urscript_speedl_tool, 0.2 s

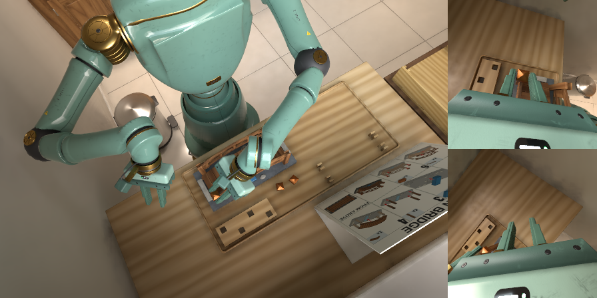R -261 718 110, -9 83 -55, -99 1 17, 30. L -107 791 137, -59 73 -35, -50 1 86, 28. Base. Camera 923, -10 94 33, 99 11 0

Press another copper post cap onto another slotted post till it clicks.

speedl(in_tool([0.000, 0.000, 0.000, 0.00, 0.00, 0.00]), a=5) # right
rq_move(186) # right
speedl(in_tool([0.037, -0.001, -0.036, 0.00, 0.00, 0.00]), a=5) # left
rq_move(169) # left
set_base([0.000, 0.000, 0.00])
